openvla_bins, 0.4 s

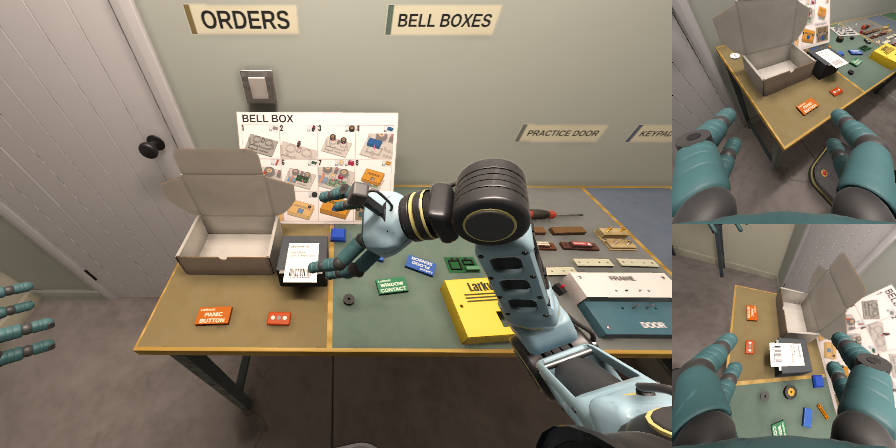R -9 16 411, -75 17 64, 11 -92 38, 98, tips 19 -57 132, 19 58 132, -19 58 132, -19 -58 132. L -473 142 411, 53 -8 84, 81 35 -48, 99, tips 19 57 132, 19 -58 132, -19 -58 132, -19 58 132. Base. Head -10 46. Camera 1453, 0 -70 -72

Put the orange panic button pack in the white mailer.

137 109 180 105 164 162 164 128 131 128 128 123 129 128 123 129 128 133 129 176 125 160 95 92 113 159 128 124 129 128 134 129 128 134 129 128 122 129 128 128 128 128 128
